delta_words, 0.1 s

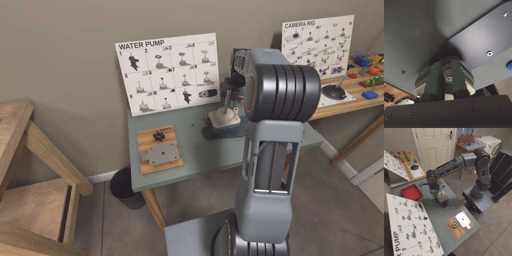R 160 493 561, -2 100 -3, 97 1 -24, 14. Base. Head -14 49. Camera 590, 0 75 66, 100 0 0

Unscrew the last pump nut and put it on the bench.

R right 1 cw 1 open 10 B500500500
